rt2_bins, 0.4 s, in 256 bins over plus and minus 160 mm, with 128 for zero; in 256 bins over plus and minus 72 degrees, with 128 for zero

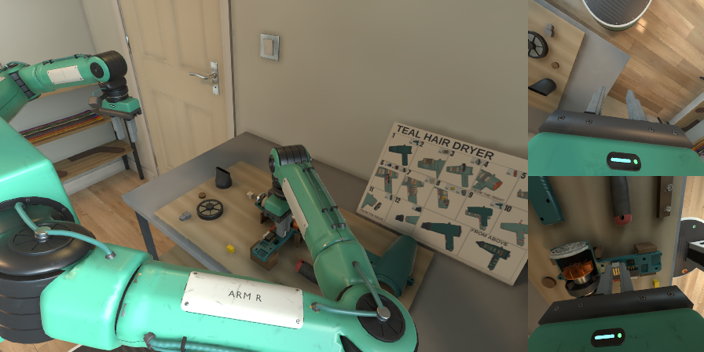R 531 -287 87, -1 1 -100, -100 -1 1, 13. L 434 246 209, -1 -1 -100, -35 94 0, 40. Base. Camera 67 -594 651, 63 51 -58, 64 -77 2

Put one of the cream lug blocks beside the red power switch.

0 128 128 121 128 128 128 235 128 128 128 128 128 128 163 128 128 128
